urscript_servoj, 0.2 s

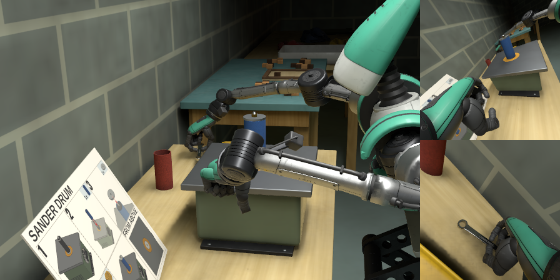R joints -62 134 56 38 138 -46 -39, 736 -471 21, -1 -1 -100, 97 26 -1, 1, tips 18 34 106, 18 58 108, 6 43 68, -10 41 61, -21 38 54. L joints 86 106 -54 111 147 -70 -47, 436 334 207, -1 -34 -94, -57 77 -27, 14, tips 18 -27 107, 17 -67 108, 6 -44 74, -10 -40 66, -21 -39 60. Torso joints 89. Base. Camera 237 1272 633, 24 -92 -30, -97 -24 -4
servoj([-1.0744, 2.3384, 0.9795, 0.6602, 2.4117, -0.8086, -0.6725]) # right
rq_move(251) # right
set_thumb([0.018, 0.034, 0.106]) # right
set_index([0.018, 0.058, 0.108]) # right
set_middle([0.006, 0.043, 0.068]) # right
set_ring([-0.010, 0.041, 0.061]) # right
set_little([-0.021, 0.038, 0.054]) # right
servoj([1.5033, 1.8446, -0.9373, 1.9434, 2.5632, -1.2189, -0.8249]) # left
rq_move(219) # left
set_thumb([0.018, -0.027, 0.107]) # left
set_index([0.017, -0.067, 0.108]) # left
set_middle([0.006, -0.044, 0.074]) # left
set_ring([-0.010, -0.040, 0.066]) # left
set_little([-0.021, -0.039, 0.060]) # left
set_torso([0.089])
set_base([0.000, 0.000, 0.0000])

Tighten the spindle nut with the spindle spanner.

servoj([-0.9765, 2.3031, 0.9464, 0.7388, 2.3635, -0.8368, -0.6114]) # right
rq_move(255) # right
set_thumb([0.018, 0.037, 0.105]) # right
set_index([0.019, 0.055, 0.106]) # right
set_middle([0.006, 0.043, 0.069]) # right
set_little([-0.020, 0.038, 0.054]) # right
servoj([1.5031, 1.8452, -0.9383, 1.9436, 2.5635, -1.2184, -0.8262]) # left
set_index([0.017, -0.067, 0.107]) # left
set_little([-0.021, -0.038, 0.059]) # left
set_base([0.000, 0.000, 0.0001])
